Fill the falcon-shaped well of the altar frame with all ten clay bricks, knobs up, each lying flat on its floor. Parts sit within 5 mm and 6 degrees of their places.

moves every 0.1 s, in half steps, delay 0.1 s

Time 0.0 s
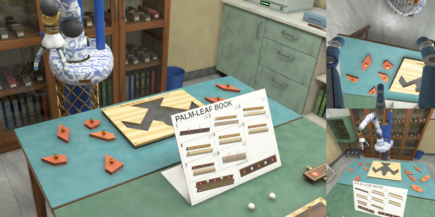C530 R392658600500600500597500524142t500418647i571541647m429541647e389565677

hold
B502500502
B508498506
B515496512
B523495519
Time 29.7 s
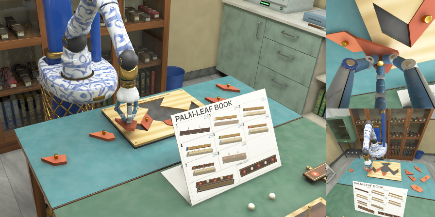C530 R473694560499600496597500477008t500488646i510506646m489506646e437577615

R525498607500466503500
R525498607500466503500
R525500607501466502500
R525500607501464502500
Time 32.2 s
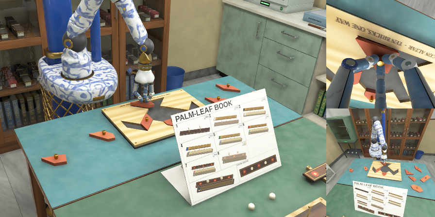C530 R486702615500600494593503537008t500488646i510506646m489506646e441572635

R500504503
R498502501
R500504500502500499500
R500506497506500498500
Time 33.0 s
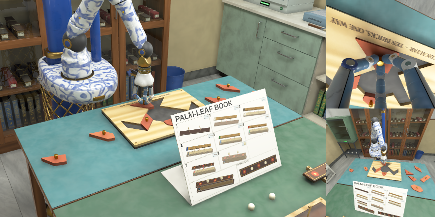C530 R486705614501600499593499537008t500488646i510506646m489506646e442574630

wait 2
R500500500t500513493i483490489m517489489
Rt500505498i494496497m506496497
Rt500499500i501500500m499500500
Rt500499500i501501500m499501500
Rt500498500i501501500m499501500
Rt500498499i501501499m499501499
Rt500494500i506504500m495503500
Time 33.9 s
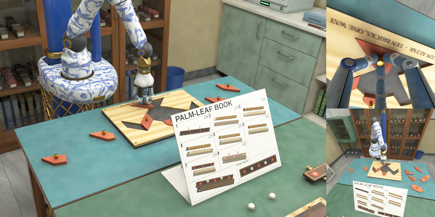C530 R486705615502600500593499537014t500484646i512507647m487508647e442574630

Rt500491500i509506500m492505500
Ri508505500
hold
Ri502501500m498501500
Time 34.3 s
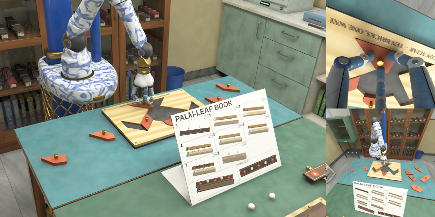C530 R486705615502600500593499537030t500476646i520512646m480512647e442574630

R499496498
R499490498t500500501
R500478500
R500470500
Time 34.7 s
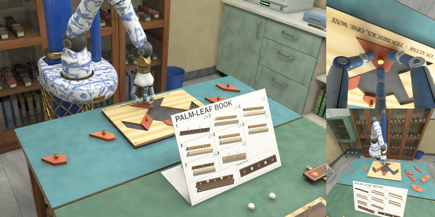C530 R486704614502600500593499537032t500476646i521512646m479512647e441573630

R495464494500502500500
R489464483501506502500
R476472463501514502500
R463482443500522500500
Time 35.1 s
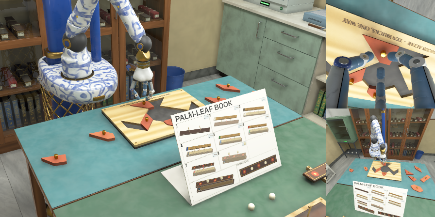C530 R485697612501600500594499535032t500476647i521512646m479512647e436570632

R451490424500530500500
R445496413500534500500
R443500410501536502500
R442500409500536503500e493504475
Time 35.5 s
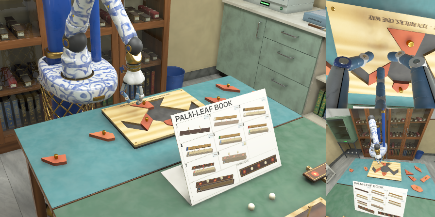C530 R474695596502600500599498513032t500476647i521512646m479512647e430569629

R442500409498536501500e495506474
R442500409498536501500e494508469
R443502407498536501500
R443504407498536501500
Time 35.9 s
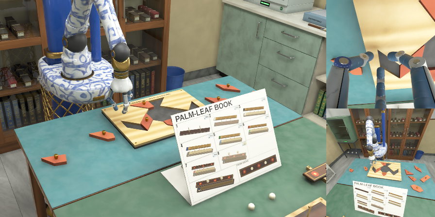C530 R462695577501600500599499487032t500476647i521512646m479512647e429571622

R443508410500536500500
R444510415500534500500
R455512429498528501500
R467510447498520501500
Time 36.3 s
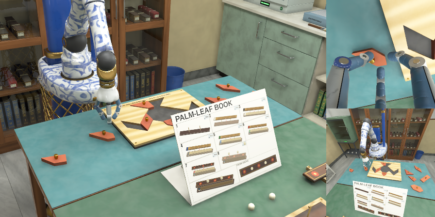C530 R450697558501600501593500463032t500476647i521512646m479512647e428574613

R482508471498512501500
R493506488
hold
hold
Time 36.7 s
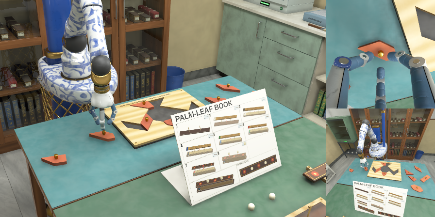C530 R447699553500600500590500456032t500476647i521512646m479512647e428577608

R500500500
hold
R500502500t500504500i498499500m502499500
R499510498t500506500i496498500m504497500
R499520498
R500528497t500506500i496498500m504497500
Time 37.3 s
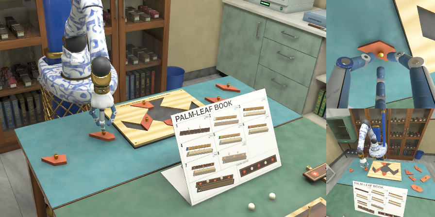C530 R447701553500600500590500457025t500481647i518511646m482510647e428578607

R502532499t500506500i496497500m505498500
R500528500t500506500m505498500
R500522500t500506500i496497500m505498500
R500514500t500506500i496498500m505497500
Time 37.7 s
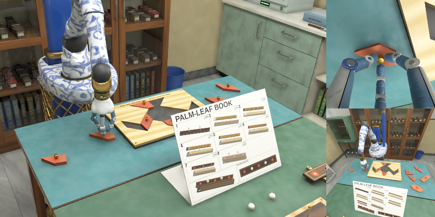C530 R447706553500600500590500456015t500486647i515508646m486508647e430580604

Rt500500499i496498500m505497500
R500502500t500504498i496498498m504497498
Rt500512494i487493493m513492492
Rt500519490i480488486m521488485
Rt500520488i477487484m523487483
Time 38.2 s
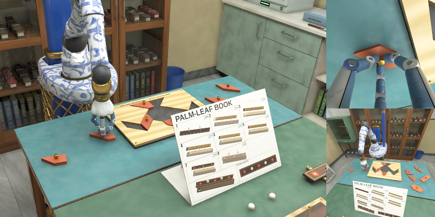C530 R447708552500600500590500457009t500489647i512507646m489506647e430581603

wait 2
R500490500t500518489
R500476500
R501460502
R501450502
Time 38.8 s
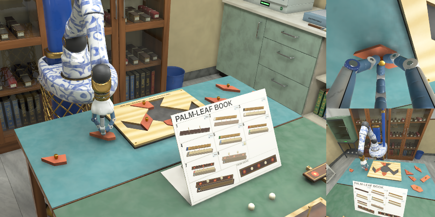C530 R447706552500600500590500457008t500491646i512507646m489507646e429580604

R504448505500494500500
R510452510500488500500
R522468521500478500500
R531482529500470500500
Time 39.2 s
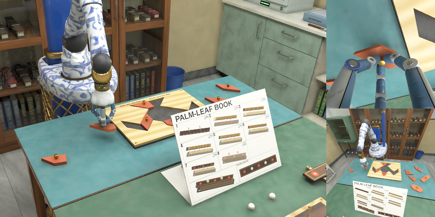C530 R448695554500600499592500460008t500491646i512507646m489507646e427576610

R539492533500464500500
R540498535501460502500
R540500535503458500500
R539498538502458499500
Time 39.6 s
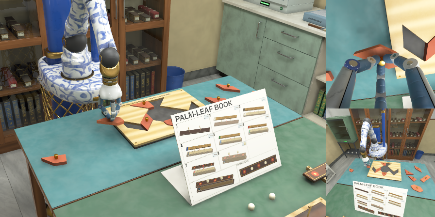C530 R455693560500600500599500484008t500491646i512507646m489507646e427574614

R539498538500460500500
R539498538500460500500
R539500538500458500500
R538500536500458500500
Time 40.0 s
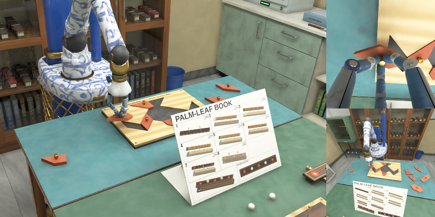C530 R465693569500600500598500517008t500491646i512507646m489507646e429573617

R541500536500460500500
R541498536502460499500
R539498538502458499500
R538498536500458500500
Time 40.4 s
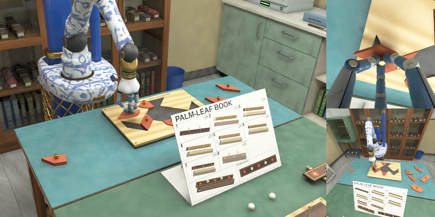C530 R472693576500600500591500542008t500491646i512507646m489507646e430573618

R541500536500460500500
R541500536500460500500t500517490i477487484m523487483
R539498538500460500500
R539498538500458500500
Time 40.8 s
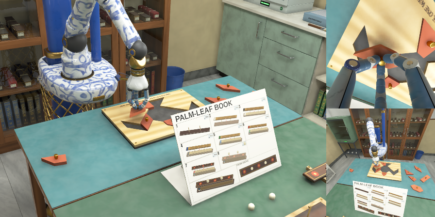C530 R481693583500600500574500567008t500491646i512507646m489507646e433573619

R541500536500458500500e517504509
R540500535502460499500
R538504536502462499500
R536510533500462500500
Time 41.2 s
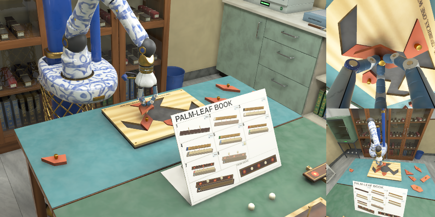C530 R490693592500600500548500588008t500490646i512507646m490507646e437575620

R529516528500470500500
R522520518499478498500
R511522511
R504520505500496500500
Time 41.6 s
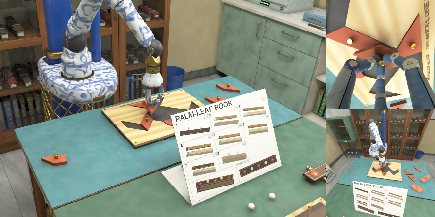C530 R495696597500600500531500595008t500490646i512507646m490507646e440577619

R500516500
R500510500
R500504500
hold
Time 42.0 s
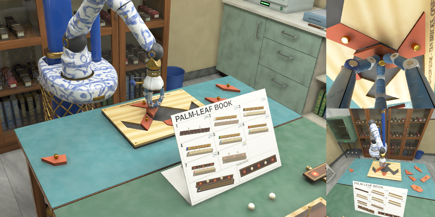C530 R496700597500600500529500596008t500490646i512507646m490507646e442579618

hold
R500500500
R500502500502498499500
R500504497503498500500
R500504497
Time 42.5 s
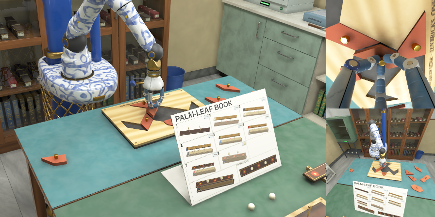C530 R496701597500600500529500596008t500490646i512507646m490507646e442579618

R500504500
R498504501
R498504501
R500504500
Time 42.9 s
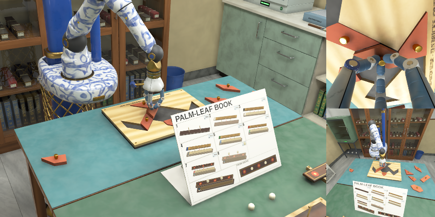C530 R496702597500600501529499596008t500490646i512507646m490507646e443580617

R500504500
R500506500
R498506501
R498506501
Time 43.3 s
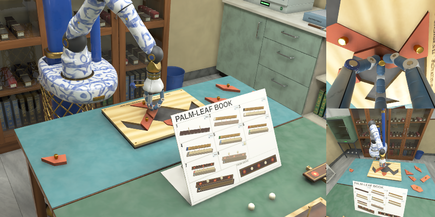C530 R496703597500600501529499596008t500490646i512507646m490507646e443580617

R500506500
R500506500
R500506500
hold
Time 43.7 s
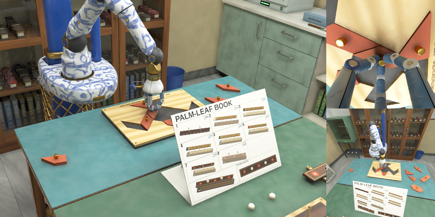C530 R496705597499600501529499596008t500490646i512507646m490507646e444581616

hold
Rt501516491i476487483m524488483
hold
R500500500t500512494i482490488m519490488
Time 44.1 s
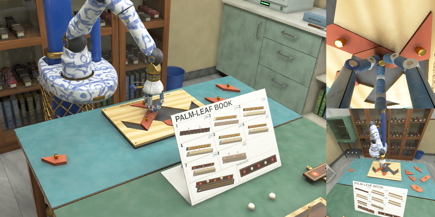C530 R496705597500600501529499596008t500490646i512507646m490507646e444581616

Rt500504498i493496497m507496497
Rt500499500i501500500m499500500
Ri501501500
Rt500499499i501501499m498501499
Rt500498499i501501499
Rt500493500i505503500m495503500
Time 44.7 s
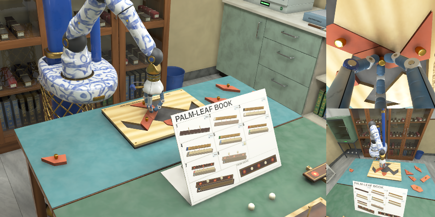C530 R496705597500600501529499596013t500488646i514508646m487508646e444581616

Rt500487500i510506500m491505500
Rt500490501i508504501m493504501
Rt500494500i504502500
Ri499500500m498501500
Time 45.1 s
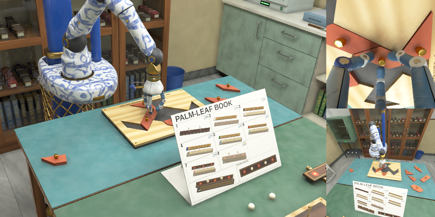C530 R496705597500600501529499596032t500477647i522513646m480512647e444581616

R500496500
R500490500
R500480500
R497470500
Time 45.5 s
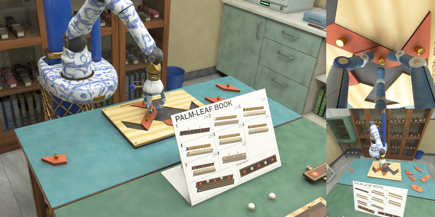C530 R496704597500600501529499596032t500476646i521512646m479512646e444581616

R494464495500502500500
R485464487500506500500
R468472469500512500500
R451482450500516500500
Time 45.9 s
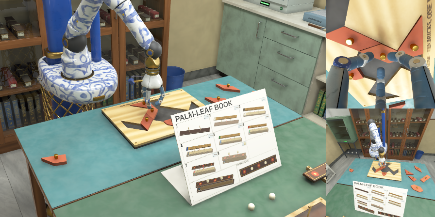C530 R493696594500600501533499594032t500476646i521512646m479512646e438576618

R436490434500522500500
R424496425501526502500
R420500420501528502500
R420500420498528501500
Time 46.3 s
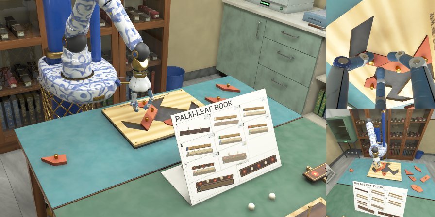C530 R480695581500600502546499589032t500476646i521512646m479512646e432575616

R420500420498528501500
R419500421498528501500
R420500420500528500500
R420498420500528500500
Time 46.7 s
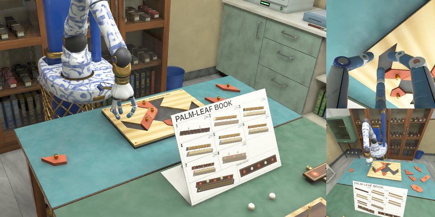C530 R463695565500600501563499577032t500476646i521512646m479512646e426575610

R420498420498526501500
R421500422498526501500e484514472
R420500420498528501500
R420500420498528501500
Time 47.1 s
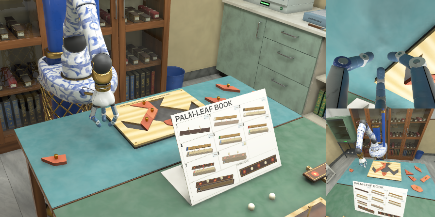C530 R444695546500600501579499562032t500476646i521512646m479512646e419578603

R420500420498528501500
R422500419498528501500
R422498419497528500500
R420500420497528500500
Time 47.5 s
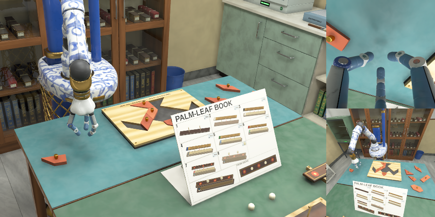C530 R430695531500600501588499547032t500476646i521512646m479512646e415582596

R421502422498526501500
R427506425498526501500
R439510438497522500500
R454512454497516500500
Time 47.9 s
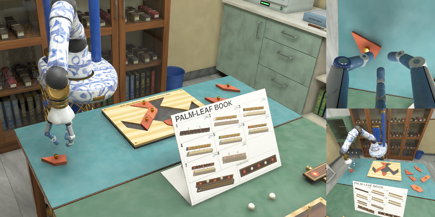C530 R414696515500600501596500529032t500476646i521512646m479512646e410590587

R475510474498508501500
R490508487498504501500
hold
hold
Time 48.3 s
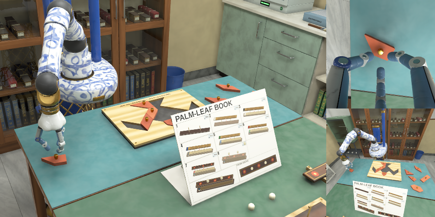C530 R409698511500600500597500523032t500476646i521512646m479512646e407595583

R500500500
hold
R500502500t500502500i499499500m502499500
R498510501t500504500i497498500m504498500
R498522501t500504500
